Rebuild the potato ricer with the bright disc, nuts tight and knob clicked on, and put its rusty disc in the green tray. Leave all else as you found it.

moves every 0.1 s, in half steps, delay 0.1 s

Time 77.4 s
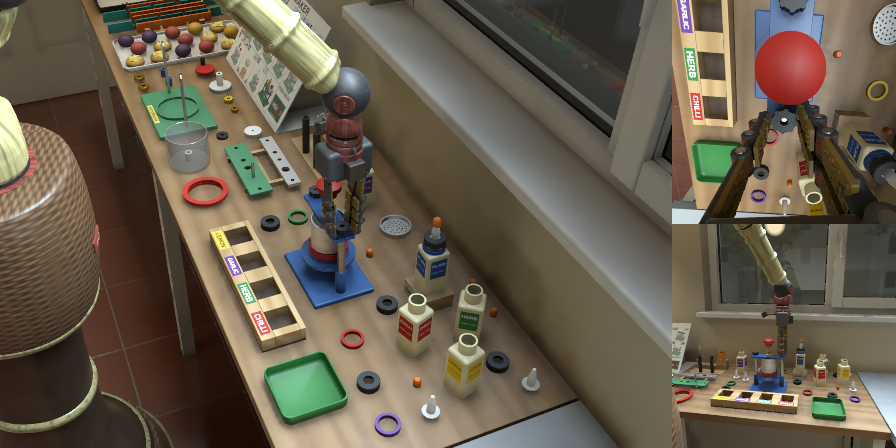C540 R506741540500600500595500532033e423606545

R497496500499608499500
R497496500499608499500
R497496500500600500489
R497496500500564500500
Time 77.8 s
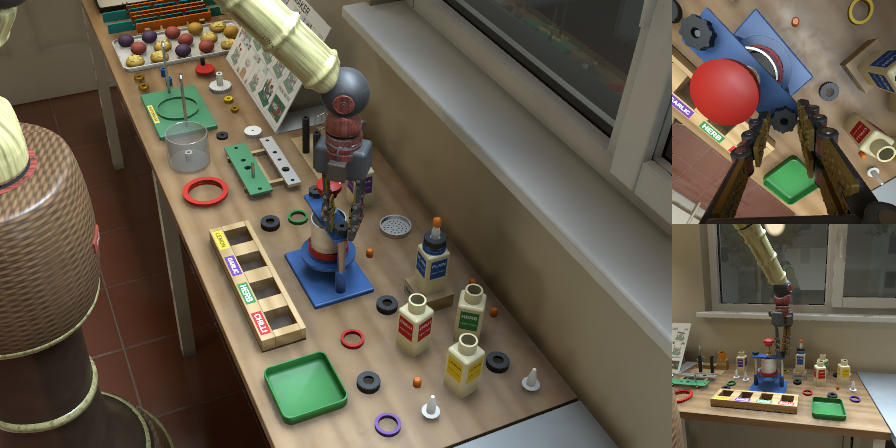C540 R506741539501600500589499455033e423606545

R497498500500524500500
R497498500500506500500
R497496500500496500500
R497496500501456499500
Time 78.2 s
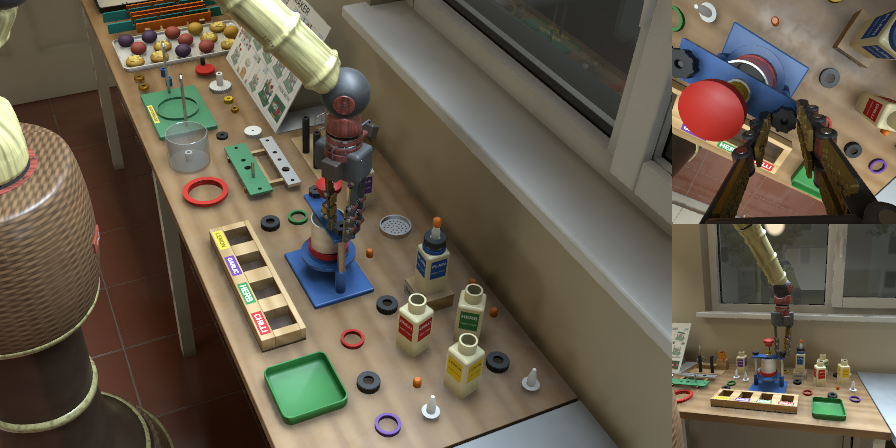C540 R505741539500600500584500446027e423606545

R499496501501414499500
R499496499500394500500
R499496499500390500500
R499496499500388500500
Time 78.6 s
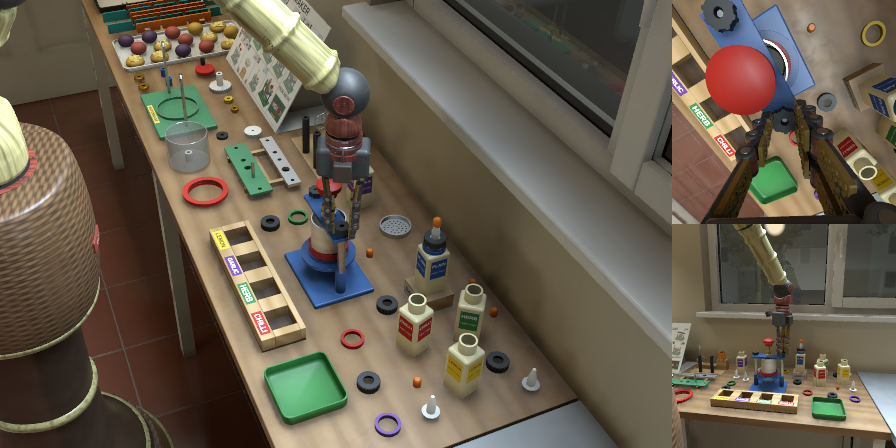C540 R505741540501600500599499516025e423606545

R499496499500388500500
R497496500501390499500
R497496500500398500510
R499496501500438500507
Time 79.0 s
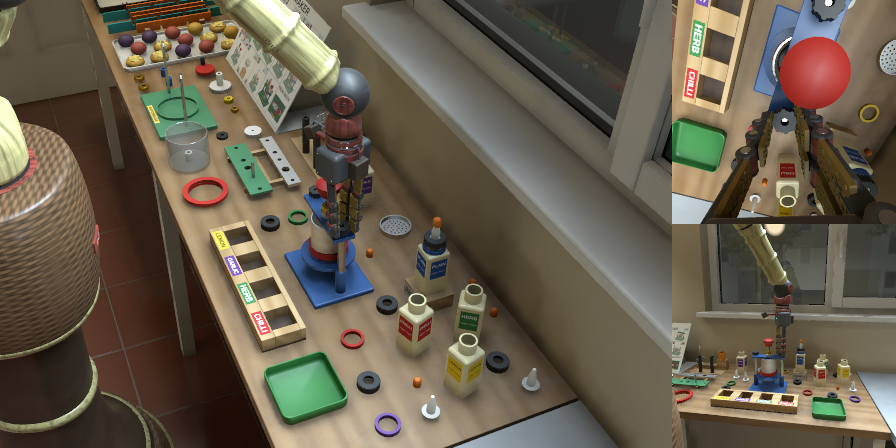C540 R506741539500600500556500583025e423606545

R499496501500488500500
R497496500500544500500
R497496500500586500500
R497496500500604500500
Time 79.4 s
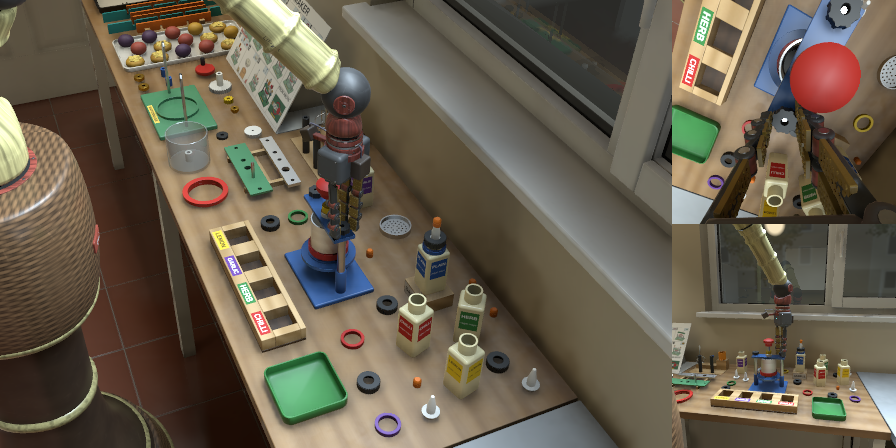C540 R506741539500600500574500567033e423606545

R497496500500608500500
R497496500499608499500
R497496500499608499500
R497498500500606500500
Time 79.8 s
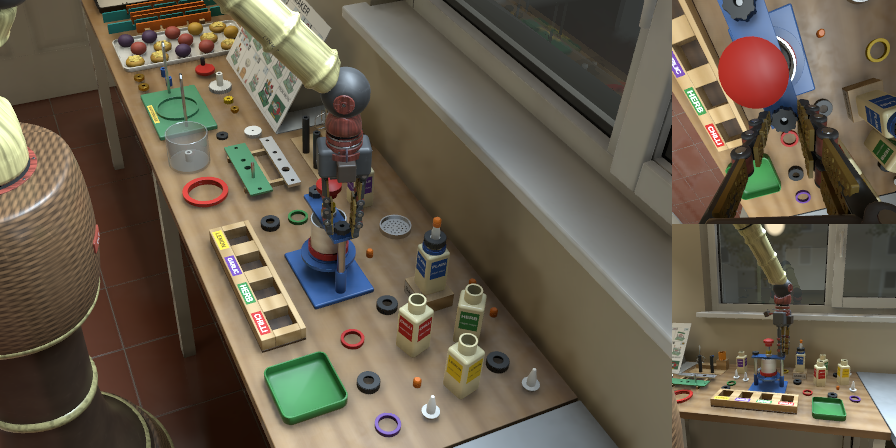C540 R506741539501600499600499492032e422606545

R497498500500600500489
R497498500500566500500
R499496501499528499500
hold
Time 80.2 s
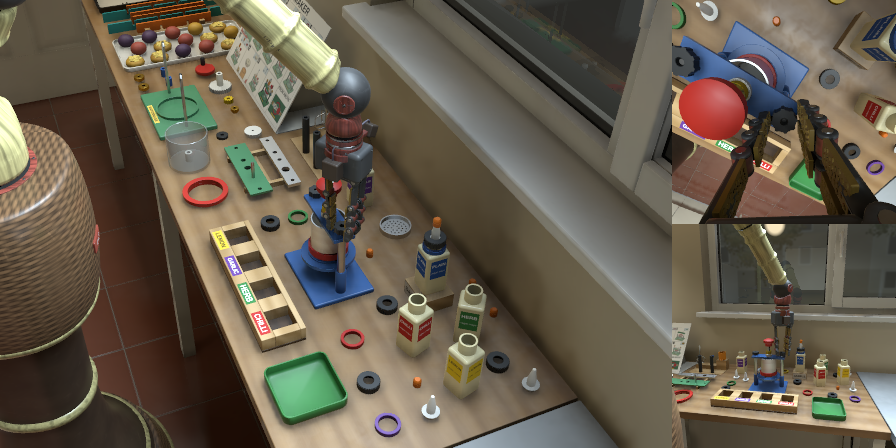C540 R506741539501600499583499444032e423606545

R497496500500502500500
Re516498498
hold
hold
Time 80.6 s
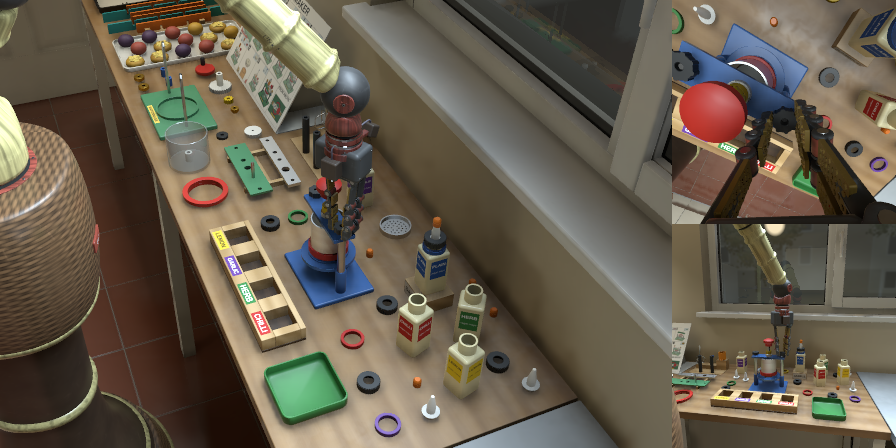C540 R506741540501600499583499444026e423605545

hold
R499496499501452499500
R499496499501406499500
R499496499500390500500
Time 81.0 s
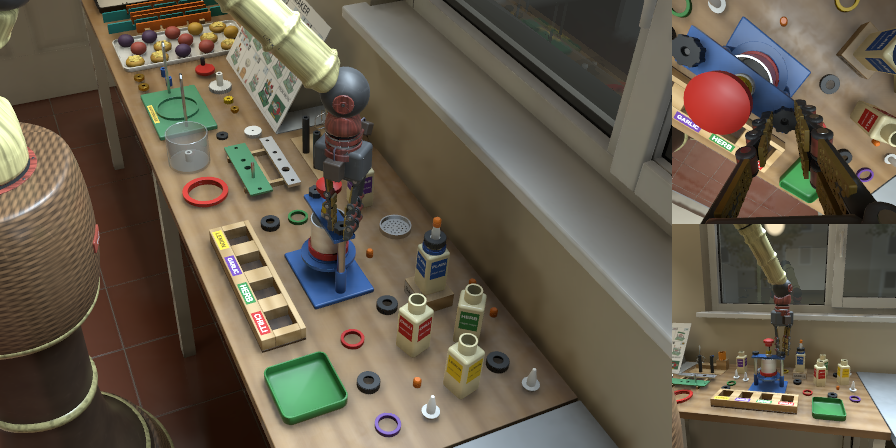C540 R505741540501600500597499475025e423605545

R499496499500390500500
R499496499500390500500
R499496499500390500500
R499496499500390500500
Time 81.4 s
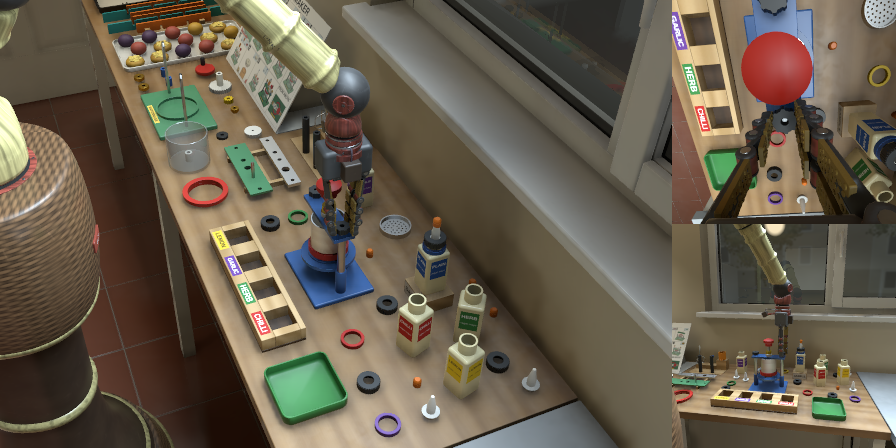C540 R505741539501600500584500555025e423605545

R497496500500398500510
R497496500500438500507
R499496501500488500500
R499496501500544500500
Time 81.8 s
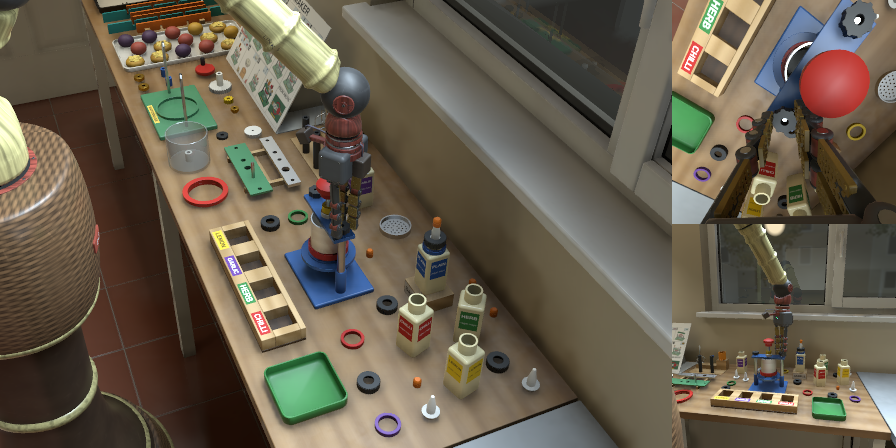C540 R506741539500600500550500586025e423605545

R497496500500586500500
R497498500500604500500
R497498500500608500500
R497496500500608500500
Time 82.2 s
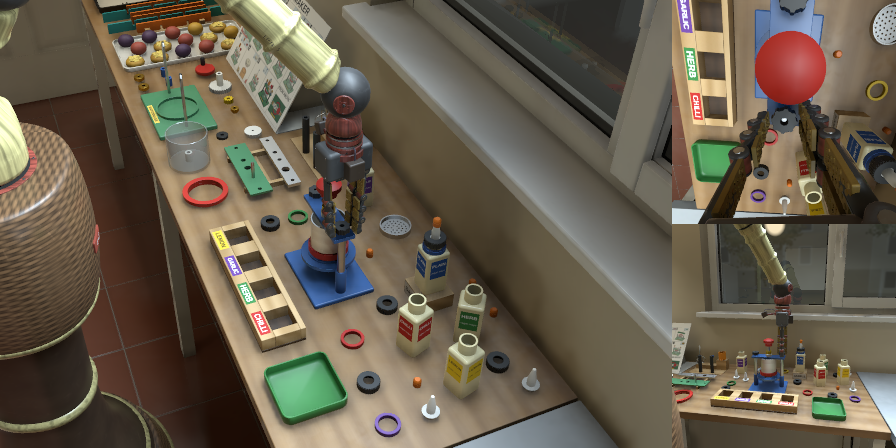C540 R506741540500600500595500532035e423605545

R497496500500606500500
R497496500499606499500
R497496500499600499489
R497496500500564500500
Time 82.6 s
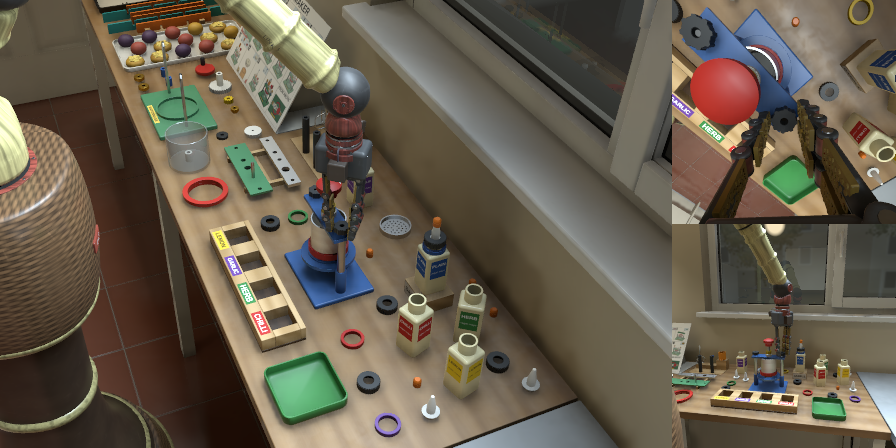C540 R506741539501600499589499455029e423605545

R497498500500526500500
hold
R499498499500496500500
R499498499500456500500
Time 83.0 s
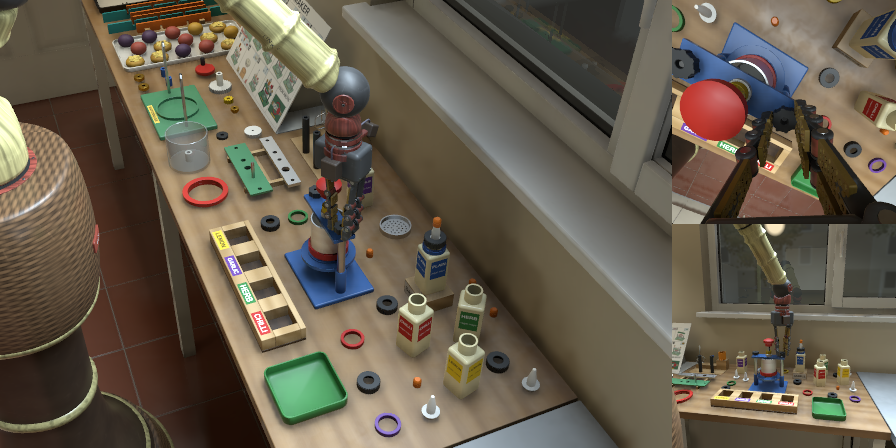C540 R505741540501600499584499445026e423605545

R499498499501412499500
R500496500501392499500
R499496501500390500500
R499496501500390500500
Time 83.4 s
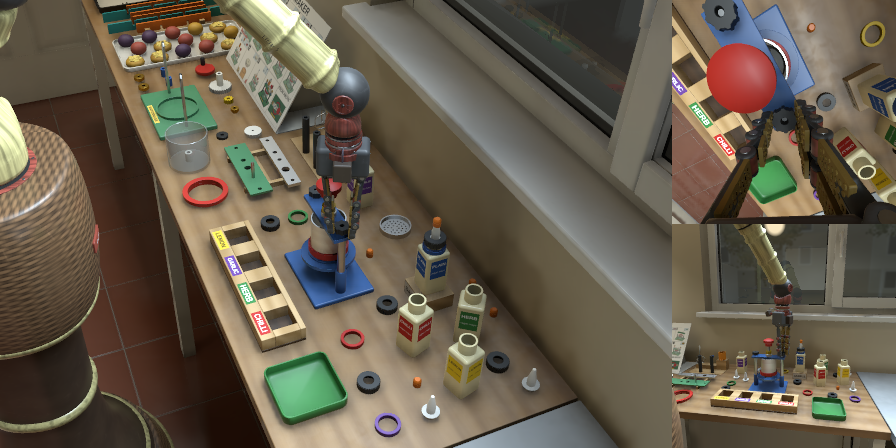C540 R505741539501600500599499516026e423605545

R499498501500390500500
R497498500500390500500
R497498500500398500510
R497498500500438500507
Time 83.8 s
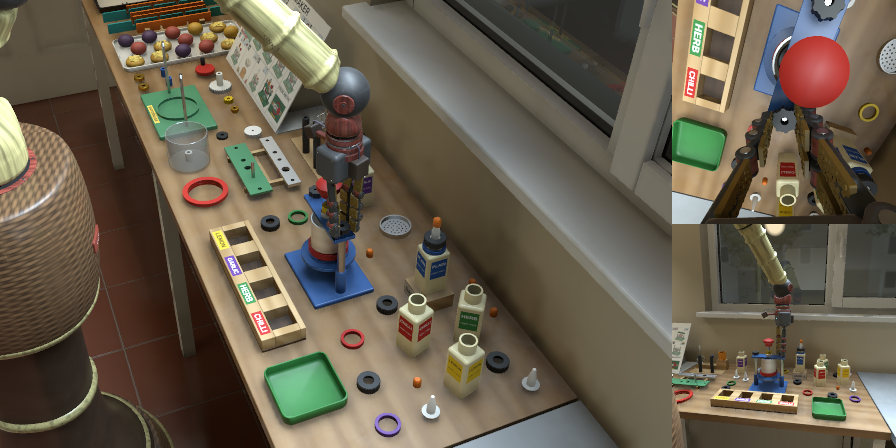C540 R506740539501600500556500583026e423605545

R497498500500488500500
R496498501500544500500
R497496500500586500500
R497494500500604500500
